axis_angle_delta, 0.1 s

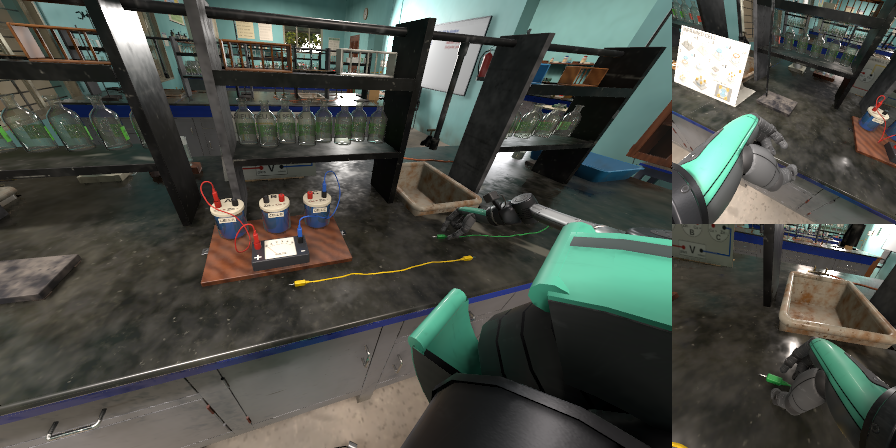R 286 -746 28, 29 37 -88, 81 -59 1, 15, tips 15 26 124, 16 68 126, 7 43 74, -10 41 66, -22 39 60. L 432 297 222, 17 -69 -70, -97 -25 0, 16, tips 15 -25 124, 15 -69 126, 6 -44 74, -10 -40 66, -22 -39 60. Base. Head -41 33. Camera 102 -59 480, 59 -55 -59, -65 -76 5

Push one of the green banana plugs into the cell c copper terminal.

right position: 0.5 0.1 -0.3; gripper: 1.5; thumb: 0.0 0.0 0.0; index: 0.1 0.0 0.0; middle: 0.0 0.0 0.0; ring: 0.0 0.0 0.0; little: 0.1 0.0 -0.1
left thumb: 0.0 0.1 0.0; index: 0.1 0.1 0.0; middle: 0.0 0.0 0.0; ring: 0.0 0.0 0.0; little: 0.0 0.0 -0.1
base: 0.0 0.0 0.0
head: 0.1 0.0
